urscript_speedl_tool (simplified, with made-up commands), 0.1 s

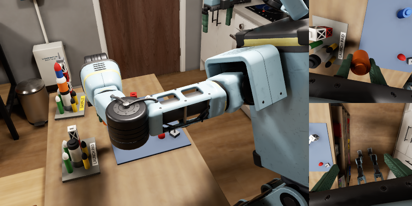R 229 425 1106, 0 100 0, 85 0 52, 110. L -205 616 787, 0 100 0, 96 0 27, 39. Base. Camera 768, -3 58 81, 100 6 0

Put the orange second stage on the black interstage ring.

right: speedl(in_tool([0.000, 0.000, 0.000, 0.00, 0.00, 0.00]), a=5)
right: rq_move(0)
left: speedl(in_tool([-0.084, -0.209, -0.076, 0.03, -0.02, 0.01]), a=5)
left: rq_move(188)
set_base([0.000, 0.000, 0.00])
